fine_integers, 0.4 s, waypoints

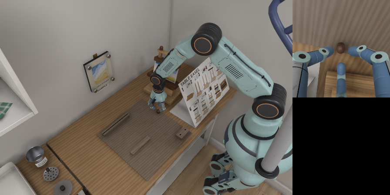R 501 -32 836, 0 -1 -100, 84 -54 0, 33, tips 0 -25 147, 21 12 146, -21 12 147. Base. Camera 185 776 1862, 30 -61 -73, -91 -42 -2
50099,-3225,83551,27573,14985,-103,3288,0,-2471,14682,2095,1210,14634,-2104,1237,14670,0,0,0

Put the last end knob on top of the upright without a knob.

50084,-3225,80653,27567,14998,55,1833,0,-1471,14682,1345,760,14634,-1354,787,14670,30,-43,1
